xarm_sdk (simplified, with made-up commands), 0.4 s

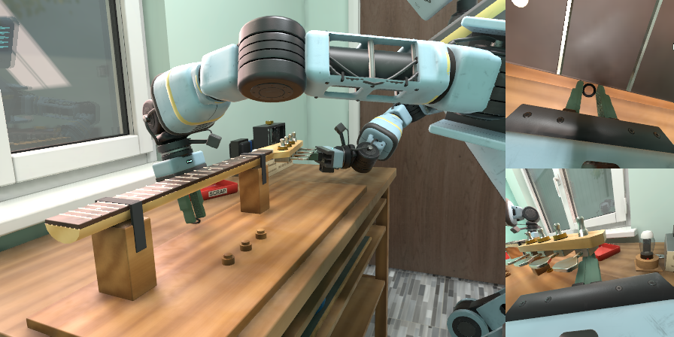R 567 -15 98, 71 69 10, 70 -72 0, 0. L 563 412 46, -24 -4 -97, -15 99 0, 25. Base. Camera 8 975 286, 57 -80 -19, -82 -58 -5
right.set_servo_cartesian([566.9, -15.3, 98.1, 2.6, -84.1, -138.3])
right.set_gripper_position(0)
left.set_servo_cartesian([563.0, 412.4, 45.9, -179.8, -14.3, -171.6])
left.set_gripper_position(192)
base.move(0.0, 0.0, 0.0)

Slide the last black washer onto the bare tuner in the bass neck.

right.set_servo_cartesian([566.4, -14.8, 101.7, 3.1, -83.3, -138.8])
left.set_servo_cartesian([602.8, 356.1, 84.3, -179.7, -0.2, -169.9])
left.set_gripper_position(164)
